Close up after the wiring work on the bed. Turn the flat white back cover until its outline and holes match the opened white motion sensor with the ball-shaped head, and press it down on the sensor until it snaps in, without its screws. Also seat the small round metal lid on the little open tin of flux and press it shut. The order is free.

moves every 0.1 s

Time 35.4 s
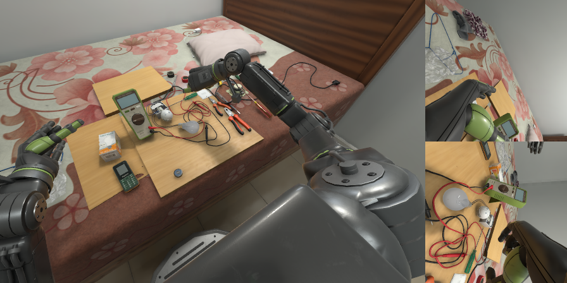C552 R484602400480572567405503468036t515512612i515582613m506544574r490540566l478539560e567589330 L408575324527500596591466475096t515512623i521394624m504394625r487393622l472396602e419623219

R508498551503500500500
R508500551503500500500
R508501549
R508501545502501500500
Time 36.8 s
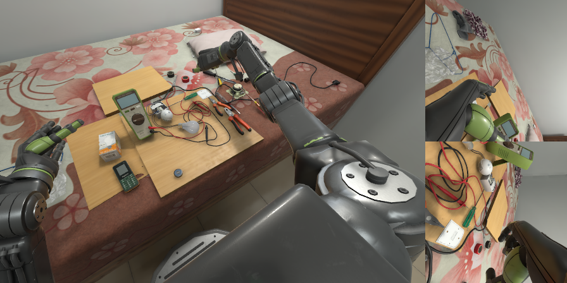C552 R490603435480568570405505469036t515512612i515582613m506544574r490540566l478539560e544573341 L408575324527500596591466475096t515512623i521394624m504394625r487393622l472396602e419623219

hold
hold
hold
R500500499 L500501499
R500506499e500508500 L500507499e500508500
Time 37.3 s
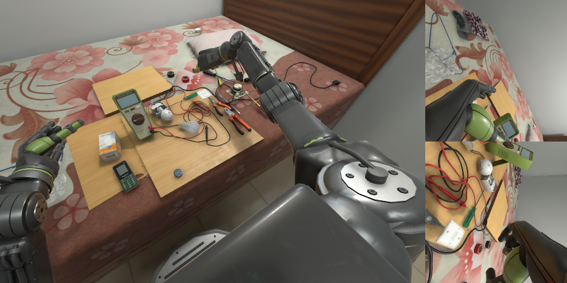C552 R490603435480568570405505469036t515512612i515582613m506544574r490540566l478539560e544573341 L408576324527500596591466475096t515512623i521394624m504394625r487393622l472396602e419623219

R500514499e500517500 L500515499e499516501
R500522499e499523500 L500522499e500522500
R499524499e499524499 L500525499e502523497
R499523499e500523500 L499524499e502522497
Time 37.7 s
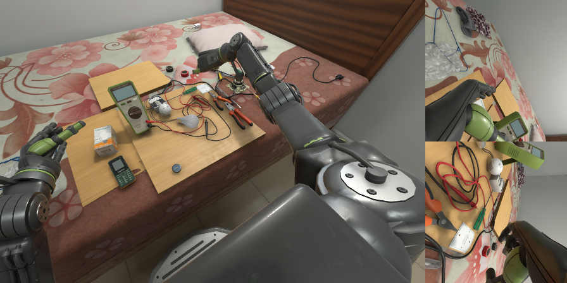C551 R491603436480568570405505468036t515512612i515582613m506544574r490540566l478539560e546571342 L410576324526500597591466476096t515512623i521394624m504394625r487393622l472396602e423621218

R500520499e500521500 L499521499e501521499
R501518499e500520500 L500518499e500520501
R500518499e500520500 L500518499e500520500
R500517499e500519500 L500517499e500520501
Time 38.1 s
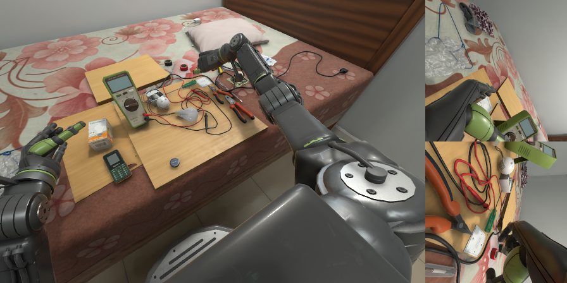C552 R491606432480568570405505469036t515512612i515582613m506544574r490540566l478539560e545574338 L409578321526500597591466475096t515512623i521394624m504394625r487393622l472396602e421623215

R500512499e501518501 L500513499e498518504
R500504499e501511501 L500505499e497511505
hold
hold
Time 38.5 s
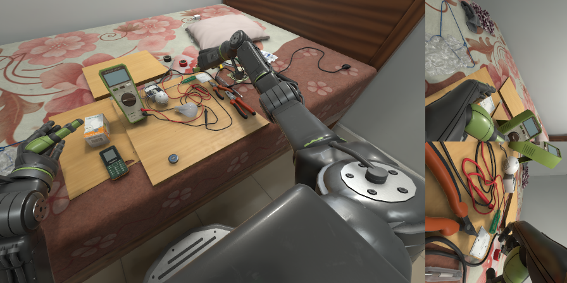C552 R489599432480568570405505468036t515512612i515582613m506544574r490540566l478539560e544570338 L407571320526500597591466476096t515512623i521394624m504394625r487393622l472396602e420619216

L500500499
hold
hold
R499501499500499500500
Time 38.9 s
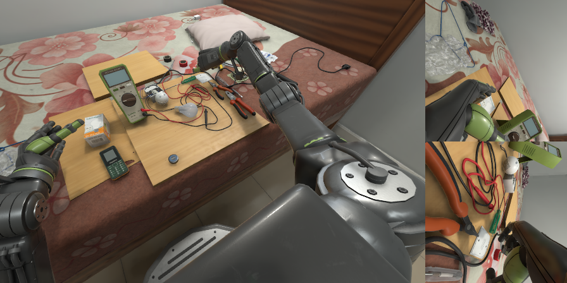C552 R489599432480568570405505468036t515512612i515582613m506544574r490540566l478539560e544570338 L408572320526500597591466476096t515512623i521394624m504394625r487393622l472396602e420619215

R499503498500498500500
R499503497500497500500
R499504497500497500500
R498503497500497500500
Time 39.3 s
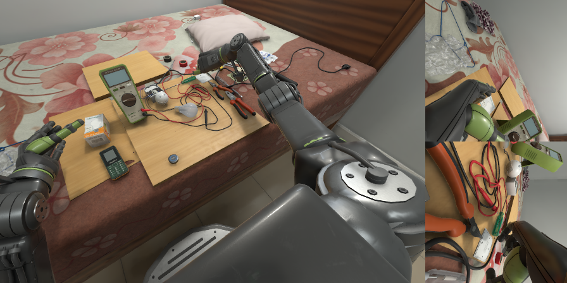C552 R488602431477568569407504464036t515512612i515582613m506544574r490540566l478539560e543570338 L408572320526500597591466476096t515512623i521394624m504394625r487393622l472396602e420619215

R498503497
R499503497500498500500
R499504497501497500500
R499503497501497500500
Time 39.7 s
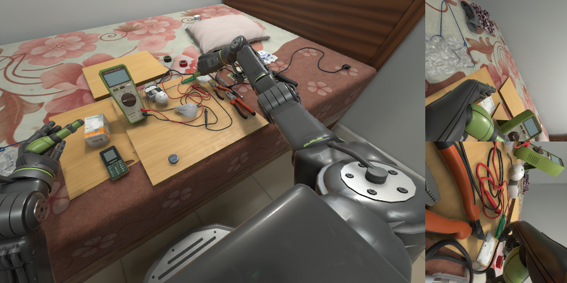C552 R488604430474568569408505461036t515512612i515582613m506544574r490540566l478539560e542570338 L408572320526500597591466476096t515512623i521394624m504394625r487393622l472396602e420619215

R499504497500497500500
R499504497500497500500
R499503498
R499503498
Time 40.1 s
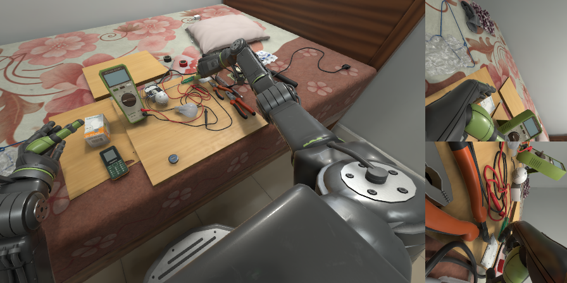C552 R487606429472568568410504458036t515512612i515582613m506544574r490540566l478539560e541570338 L408572320526500597591466476096t515512623i521394624m504394625r487393622l472396602e420619215

R500503499
R500502499
R500502500
R500503499
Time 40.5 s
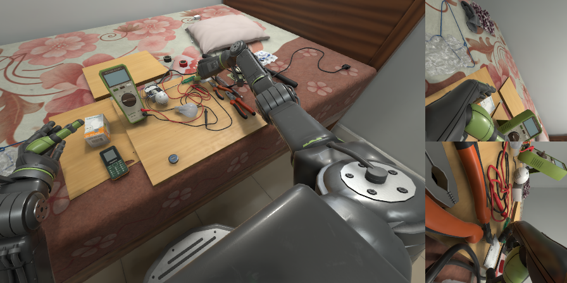C552 R487607429471568568409504458036t515512612i515581612m506544574r490540566l478539560e541570338 L408572320526500597591466476096t515512623i521394624m504394625r487393622l472396602e420619216

R500498499
hold
hold
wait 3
R500500500t500503497i501497496
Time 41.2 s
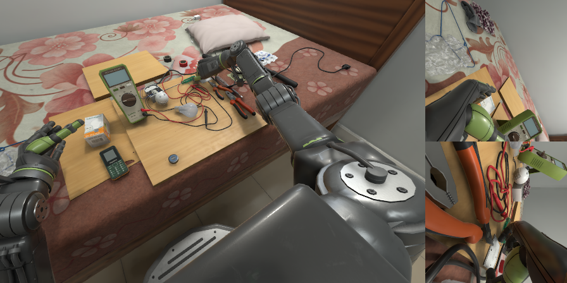C552 R487607429472568568409504458036t515512612i515582612m506544574r490540566l478539560e541571338 L408572320526500597591466476096t515512623i521394624m504394625r487393622l472396602e420619215

R500501501t501505495i501495495
R500501501i501495496
R499501501t500500501i500499500
Rt499503502i501494500m500500499r500500499l501500499
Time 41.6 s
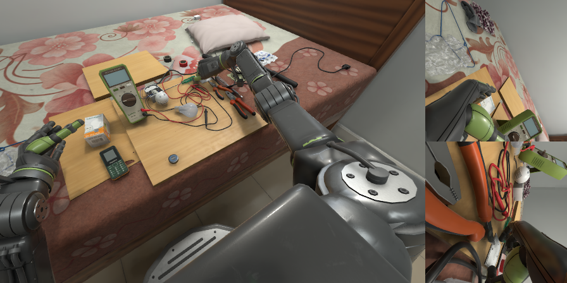C552 R487608430472568568409504458033t516514608i515581609m506544574r490540566l478539560e540569338 L408572320526500597591466476096t515512623i521394624m504394625r487393622l472396602e420619216

R499501500t499507501i501490499m500500497r500500497l501500497
R500501500500500500500t500511499i501489498
Rm500500497r500500497l501500497
Rt501511498m500500497r500500497l501500497
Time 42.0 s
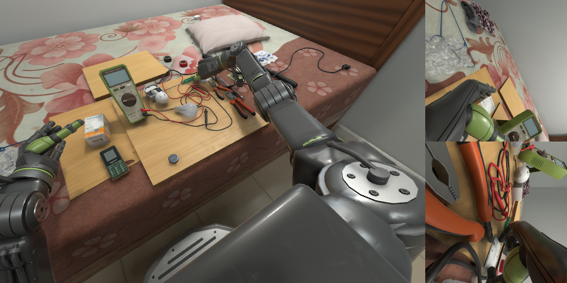C552 R487608430471568568409504458033t515514610i515579609m506544571r490540563l479539557e539569339 L408572321526500597591466476096t515512623i521394624m504394625r487393622l472396602e420619216

Rm500500497
Rm500500497r500500497l500500498
Rm500500497r500500497l500500498
hold
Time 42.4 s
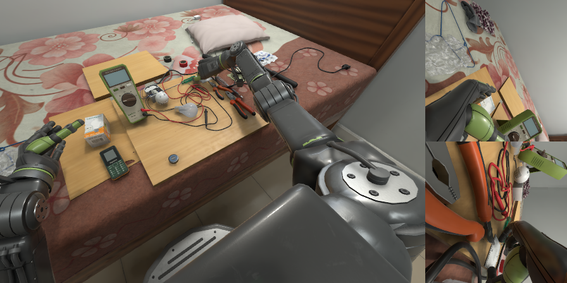C552 R487608430471568568410504458033t515514610i515579609m506544567r490540560l479539554e539569339 L408572321526500597591466476096t515512623i521394624m504394625r487393622l472396602e420619216

R500497500m500500497r500501498l500501498
R500493500
R499486499
R497479497m500501498r499501499l500501499
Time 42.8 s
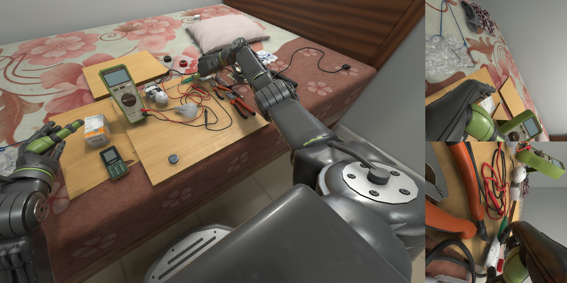C552 R487604430471568568410504458033t515514610i515579609m506544564r490540558l479540552e540568339 L408572320526500597591466476096t515512623i521394624m504394625r487393622l472396602e420619215

R491469493
R484461489501499500500
R476465482502498501500r500501499l500501499
R469475477503498502500
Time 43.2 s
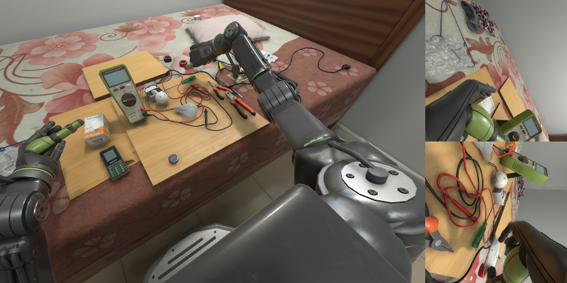C552 R479590424470566568410504456033t515514610i515579609m506545563r490541557l478541551e542569338 L408572320526500597591466476096t515512623i521394624m504394625r487393622l472396602e420619215

R464488473504498502500
R460495472504497502500r500502499
R459499471503497501500
R460499472500497500500
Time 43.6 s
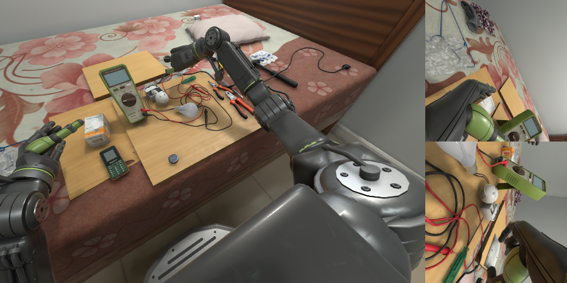C552 R462588412466563570412505453033t515514610i515579609m506545563r490543556l478542550e541577336 L408572320526500597591466476096t515512623i521394624m504394625r487393622l472396602e420619215

R461499472497497499500
R461499473496497498500
R464502475496498498500
R469505478497498499500
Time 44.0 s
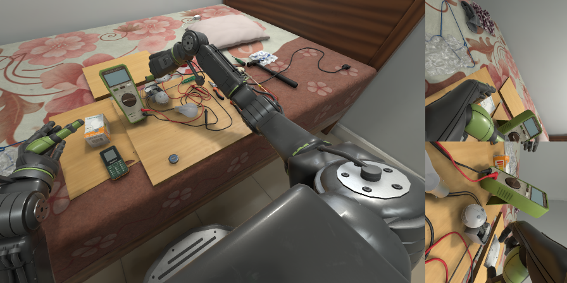C552 R446590401466568565414504450033t515514610i515579609m506545563r490543556l478542550e532578335 L408572321526500597591466476096t515512623i521394624m504394625r487393622l472396602e420619216

R476506483
R484506488
R492503494
hold
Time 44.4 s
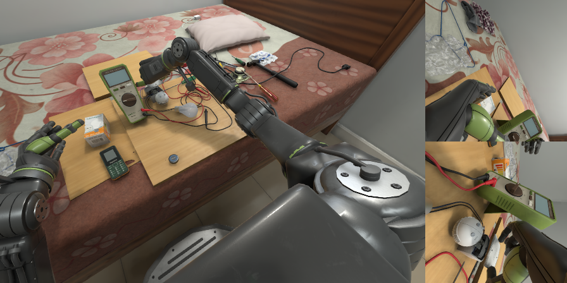C552 R440592397465568564414504449033t515514610i515579609m506545563r490543556l478542550e528579333 L408572321526500597591466476096t515512623i521394624m504394625r487393622l472396602e420619216

R500499499
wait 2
R500502498
R498506496e503502500
R498507495
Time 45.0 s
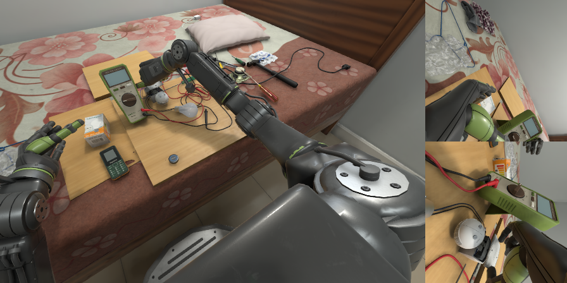C552 R439594396465568564414504449033t515514610i515579609m506545563r490543556l478542550e529580333 L408572321526500597591466476096t515512623i521394624m504394625r487393622l472396602e420619216

R498506496
R499507497
R499507498500499500500
R500506498
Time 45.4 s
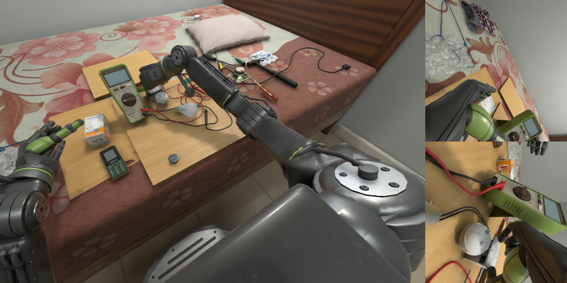C552 R438597395465568564414504449033t515514610i515579609m506545563r490543556l478542550e529581333 L408572321526500597591466476096t515512623i521394624m504394625r487393622l472396602e420619216

R500504499
R500503500
R500502499
R500501499
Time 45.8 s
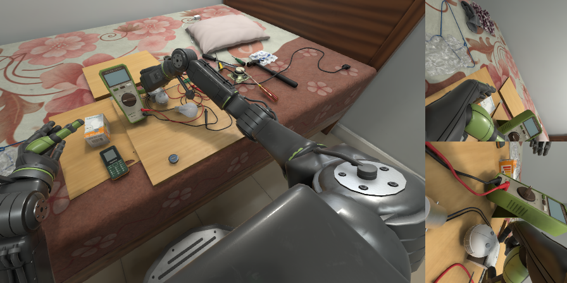C552 R438599395464568564414504448033t515514610i515579609m506545563r490543556l478542550e529582332 L408572321526500597591466476096t515512623i521394624m504394625r487393622l472396602e420619216

R500502500
hold
hold
hold
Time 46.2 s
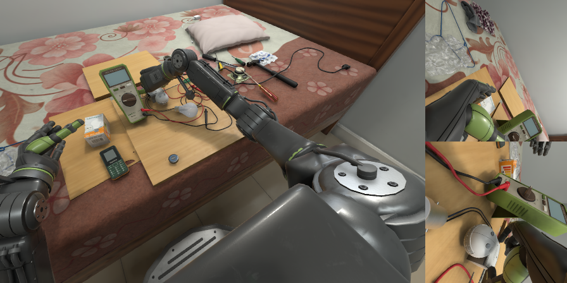C552 R438599395464568564414504448033t515514610i515579609m506545563r490543556l478542550e529582332 L408572321526500597591466476096t515512623i521394624m504394625r487393622l472396602e420619216

R500499500500500500500
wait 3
R500500499t501507499i501494499
R500501499t500501500i500499500
Rt500498503i500502503
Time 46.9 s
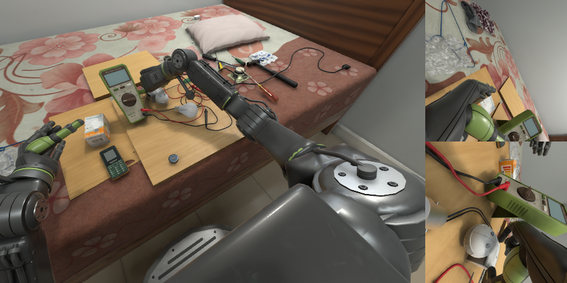C552 R438599395464568564414504448033t515514610i515579609m506545563r490543556l478542550e529582332 L408572321526500597591466476096t515512623i521394624m504394625r487393622l472396602e420619216

R501502499500500499500t500496506i500504506
Rt500496506
R500500500t499498504
Rt501500501
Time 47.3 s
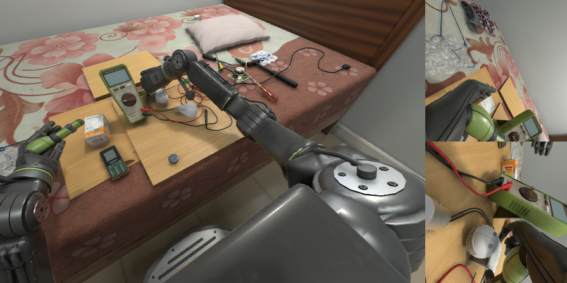C552 R438600395465568564414504449039t514510617i515583615m506545563r490543556l478542550e529583332 L408572321526500597591466476096t515512623i521394624m504394625r487393622l472396602e420619216

Rt501501499
Ri500501501m500500502r500499501l500499501
R500496500t500500499
R500495500
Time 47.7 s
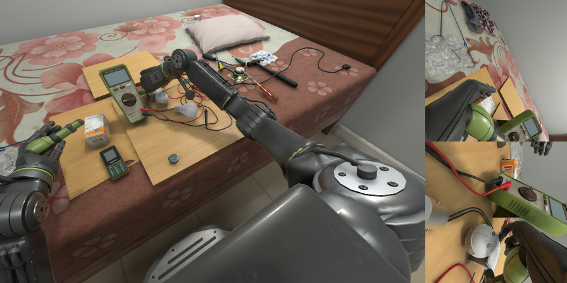C552 R438599395465568564414504448039t515510616i515584616m506545565r490542556l478541551e529582332 L408572321526500597591466476096t515512623i521394624m504394625r487393622l472396602e420619216

R500493499m500499502r500499502l501500501
R501492499m500499505r500499504l500500501
R501491500t500499500m500499507l501499505
R500493500m500500506r500497504l500499504
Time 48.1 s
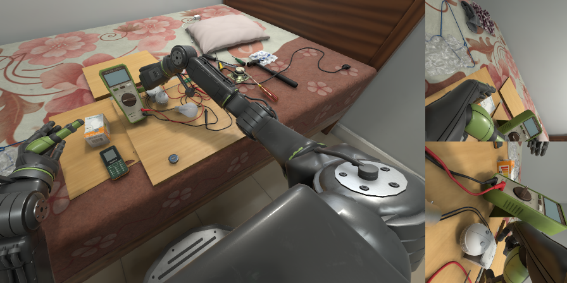C552 R438596395465568564414504448039t515510615i515584616m506543571r490541560l478540554e529581333 L408572321526500597591466476096t515512623i521394624m504394625r487393622l472396602e420619216

R500496499m500500504r500499505
Rl501499503
Rm500500502r500501504l501499503
Rr500500502
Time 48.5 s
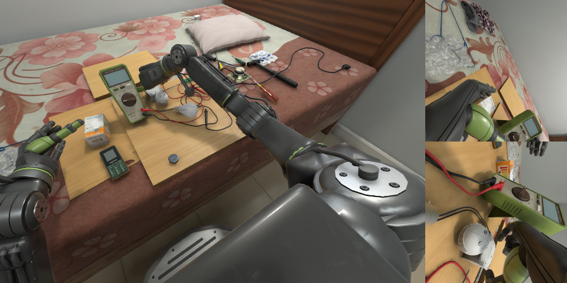C552 R438596395465568564414504448039t515509615i515584616m506543574r490540565l479539558e529581333 L408572321526500597591466476096t515512623i521394624m504394625r487393622l472396602e420619216

R500499500498499499500t500503498i500498499l500500502
R500499502494497498500t501512499i501488498m500500499r500500499l500501500
R499498503491495496500t500503497i500498498m501500500r499500500l500500501
R498499503490495496500t500511498i501488497m500500498r500500499l500500499
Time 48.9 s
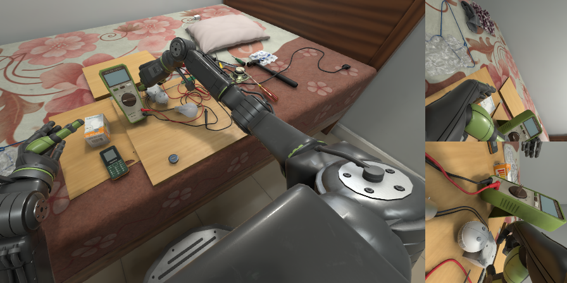C552 R438596396464575555417502444029t516516613i516578614m507543574r490540566l479539559e525576334 L408572321526500597591466476096t515512623i521394624m504394625r487393622l472396602e420619216

R499501502492495497500t499494499i499505498m500500501r500500501l500500501
R500503501t500502500i500497499m500500499r500500499l500500499
R500504500t500493499i499508500m500500501r500500501l500500501
R500504500
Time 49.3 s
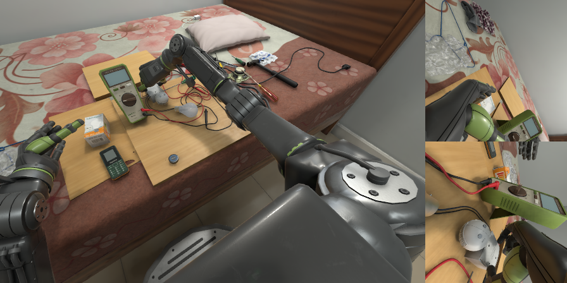C552 R438598396464579550420501441031t515515612i515578613m506543574r490540566l478539559e521572334 L408572320526500597591466476096t515512623i521394624m504394625r487393622l472396602e420619216

R500503500
R500503499i500504500
hold
hold
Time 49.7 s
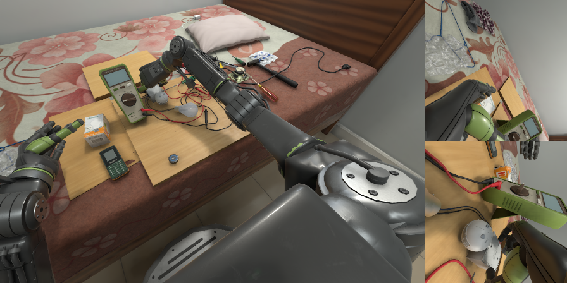C552 R438599396464579550419501441036t515512612i515583613m506543574r490540566l478539560e521573334 L408572320526500597591466476096t515512623i521394624m504394625r487393622l472396602e420619216

Ri500499500
Rt501505495i501494495
hold
hold
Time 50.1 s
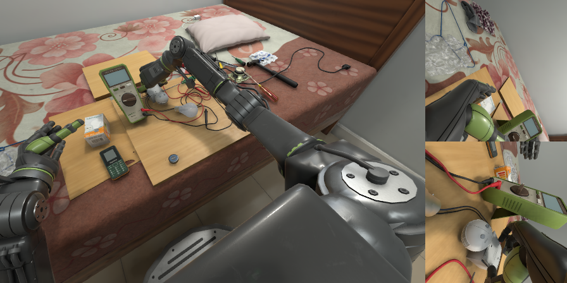C552 R438599396464579550419501441032t516515608i516580609m506543574r490540566l478539560e521573334 L408572320526500597591466476096t515512623i521394624m504394625r487393622l472396602e420619216

Rt499500502i500498501
Rt499503502i501493500m500500498r500501498l501500498
Rt499508501i501490499m500500497r500500497
Rt500510499i501490498m500500497l501500497
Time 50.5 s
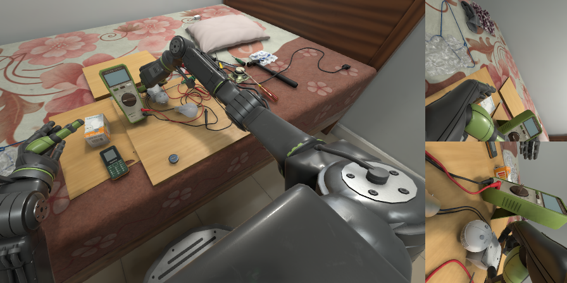C552 R438599396464579550419501441032t515514610i515579610m506544572r490540564l479539558e521573334 L408572321526500597591466476096t515512623i521394624m504394625r487393622l472396602e420619216

Rt501511498m500500497r500500497l501500497
Rm500500497r500500497
Rm500500497r500500497l500500498
Rm500500497r500500497l500500498
